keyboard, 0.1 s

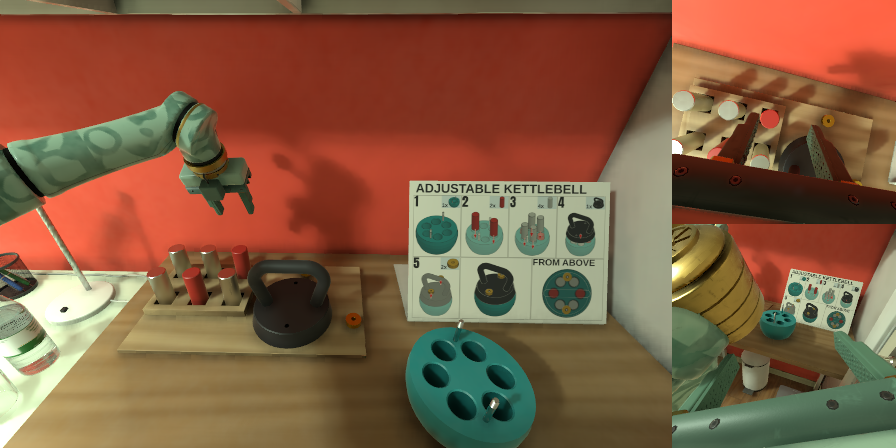R 322 218 -219, -23 19 96, 89 -35 28, 110. L -216 285 537, 5 91 40, 100 -5 -2, 56. Base. Head 22 31. Camera 500, 0 52 86, 100 0 0

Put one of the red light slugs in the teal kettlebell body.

L> a4 r1 w1 j1
